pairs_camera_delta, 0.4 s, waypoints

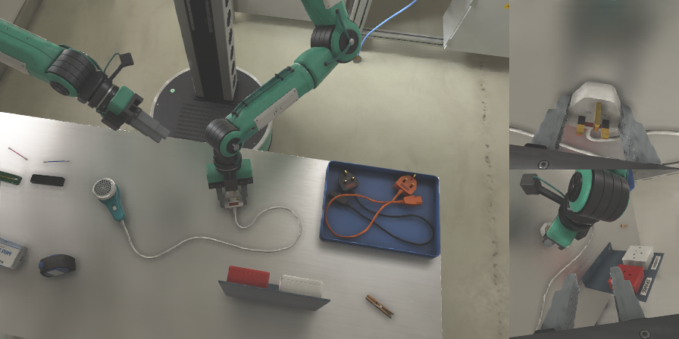R -205 -76 874, 74 55 38, 52 -12 -85, 33. L -56 82 1069, 6 75 66, 99 -13 6, 49. Camera 1876, -1 -41 -91

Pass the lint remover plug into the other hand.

R: position x=+0 y=+0 z=+0 rotation rx=+0.1 ry=-0.2 rz=+0.1 | L: position x=+0 y=-4 z=-9 rotation rx=+0.1 ry=+0.1 rz=+0.3 grip=-11
